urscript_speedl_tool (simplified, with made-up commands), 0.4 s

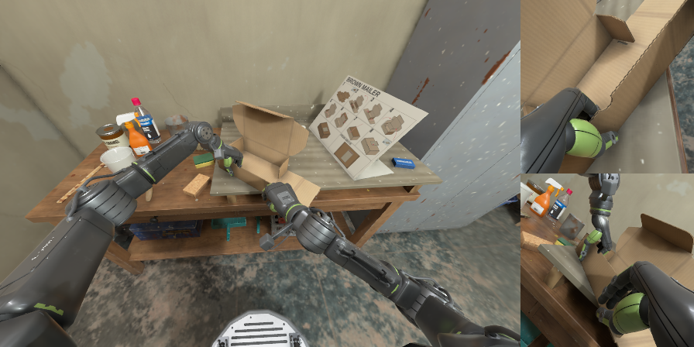R 25 458 347, -21 85 49, -35 -53 77, 4, tips 15 38 124, 21 56 125, 4 57 125, -13 57 121, -27 59 109. L -108 483 506, -8 100 -6, -83 -10 -55, 0, tips 17 -41 124, 17 -53 124, 4 -49 123, -12 -46 119, -28 -51 109. Base. Head -2 44. Camera 581, 0 69 72, 100 0 0

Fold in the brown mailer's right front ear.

right: speedl(in_tool([-0.138, 0.086, 0.065, 0.01, 0.31, -0.52]), a=5)
right: rq_move(244)
right: set_thumb([0.000, 0.000, 0.000])
right: set_index([0.000, 0.000, 0.000])
right: set_middle([0.000, 0.000, 0.000])
right: set_ring([0.000, 0.000, 0.000])
right: set_little([0.000, 0.000, 0.000])
left: speedl(in_tool([0.001, -0.002, 0.000, 0.00, 0.00, 0.00]), a=5)
left: rq_move(255)
left: set_thumb([0.000, 0.000, 0.000])
left: set_index([0.000, 0.000, 0.000])
left: set_middle([0.000, 0.000, 0.000])
left: set_ring([0.000, 0.000, 0.000])
left: set_little([0.000, 0.000, 0.000])
set_base([0.000, 0.000, 0.000])
set_head([0.00, 0.00])
